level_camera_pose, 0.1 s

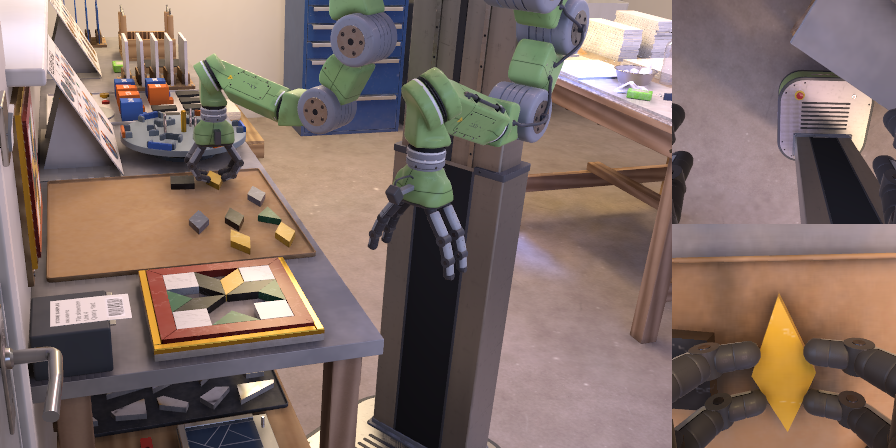R -257 668 1774, 0 100 0, 95 0 32, 25, tips 18 -21 130, 18 20 131, -18 20 131, -18 -19 132. L 156 544 1153, 0 100 0, -76 0 65, 126, tips 18 74 147, 18 -74 147, -18 -74 147, -18 74 147. Base. Camera 682, 2 40 92, 100 -5 0
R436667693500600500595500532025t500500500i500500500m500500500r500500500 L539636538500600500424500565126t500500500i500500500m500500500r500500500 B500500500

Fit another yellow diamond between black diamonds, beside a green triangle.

R436665693500600500595500532010t500505498i500490496m500491496r500511495
